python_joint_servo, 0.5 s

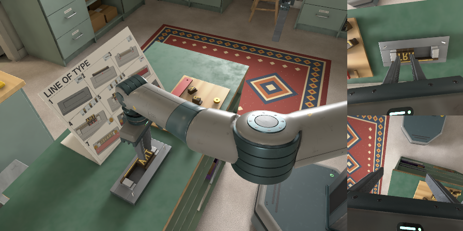R joints 121 42 -104 133 -68 80 -94, 424 -174 1095, 0 0 -100, 0 100 0, 128. L joints 94 42 -108 69 98 -77 22, 726 394 916, 1 0 -100, 6 100 0, 29. Torso joints 716. Camera 450 789 1604, 27 -62 -74, -93 -37 -3
right.servo_j([2.115, 0.740, -1.821, 2.315, -1.192, 1.405, -1.648])
right.gripper.move(0.128)
left.servo_j([1.648, 0.736, -1.884, 1.200, 1.717, -1.339, 0.378])
left.gripper.move(0.029)
torso.move(0.716)

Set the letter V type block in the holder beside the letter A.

right.servo_j([2.117, 0.740, -1.819, 2.313, -1.188, 1.407, -1.650])
left.servo_j([1.669, 0.576, -1.896, 1.346, 1.714, -1.326, 1.101])
torso.move(0.714)
